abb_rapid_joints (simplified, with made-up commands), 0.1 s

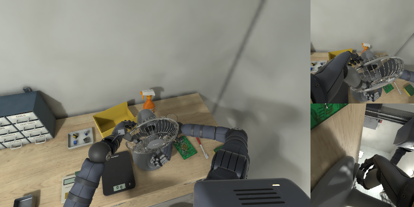R joints -18 57 -5 95 -53 72 3, 367 -287 53, 63 63 -46, -71 71 0, 24, tips 15 28 124, 22 66 125, 5 67 126, -12 60 122, -28 63 109. L joints 75 4 -71 89 79 -50 56, 446 -244 332, -47 -57 -67, -77 64 0, 76, tips 15 -2 125, 21 -93 126, 4 -92 125, -12 -94 121, -28 -91 108. Torso joints 825. Camera 193 93 1006, 29 -59 -75, -87 -48 4
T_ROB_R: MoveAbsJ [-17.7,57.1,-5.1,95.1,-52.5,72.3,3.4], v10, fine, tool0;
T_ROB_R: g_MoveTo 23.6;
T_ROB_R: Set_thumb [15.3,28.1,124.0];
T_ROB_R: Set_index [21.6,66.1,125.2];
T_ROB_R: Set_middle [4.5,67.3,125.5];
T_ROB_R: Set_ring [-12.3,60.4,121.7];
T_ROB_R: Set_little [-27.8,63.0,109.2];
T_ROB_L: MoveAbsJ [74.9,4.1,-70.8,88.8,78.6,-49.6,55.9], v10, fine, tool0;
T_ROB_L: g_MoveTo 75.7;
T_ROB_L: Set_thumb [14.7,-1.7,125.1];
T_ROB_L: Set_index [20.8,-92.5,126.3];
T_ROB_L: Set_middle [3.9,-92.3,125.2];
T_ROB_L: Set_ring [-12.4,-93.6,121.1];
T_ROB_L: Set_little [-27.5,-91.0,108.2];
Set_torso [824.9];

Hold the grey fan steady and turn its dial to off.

T_ROB_R: MoveAbsJ [-18.0,57.1,-4.8,95.1,-52.5,72.2,3.0], v20, fine, tool0;
T_ROB_R: g_MoveTo 8.7;
T_ROB_R: Set_thumb [15.9,62.3,109.9];
T_ROB_R: Set_index [19.6,45.2,117.3];
T_ROB_R: Set_middle [4.3,55.1,120.3];
T_ROB_R: Set_ring [-12.4,60.8,121.7];
T_ROB_R: Set_little [-27.7,62.6,109.2];
T_ROB_L: MoveAbsJ [75.0,3.8,-70.9,88.6,78.3,-49.5,56.2], v20, fine, tool0;
T_ROB_L: g_MoveTo 60.9;
T_ROB_L: Set_thumb [17.3,-14.8,125.2];
T_ROB_L: Set_index [20.8,-90.9,126.5];
T_ROB_L: Set_middle [4.1,-87.5,125.1];
T_ROB_L: Set_ring [-12.4,-91.8,121.8];
